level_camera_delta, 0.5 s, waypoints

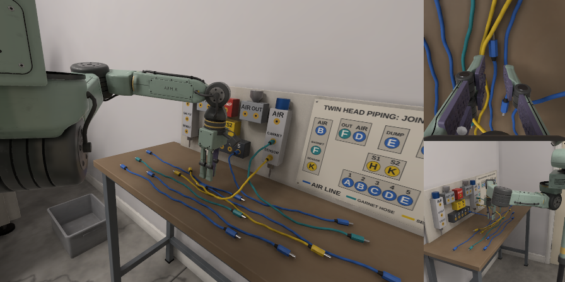R 17 286 589, -2 100 2, 58 0 82, 23. Base. Camera 353, 2 29 96, 100 -8 0

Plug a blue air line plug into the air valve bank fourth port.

R518538489490490485492 B500500500
